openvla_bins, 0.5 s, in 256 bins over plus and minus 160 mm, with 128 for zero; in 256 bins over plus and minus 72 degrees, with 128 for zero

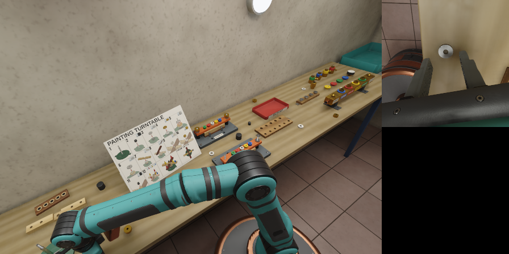R -333 473 732, 11 76 64, -71 -39 59, 42. Base. Camera 840, -11 -76 -64

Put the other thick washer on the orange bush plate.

132 144 143 128 128 128 97 128 128 128
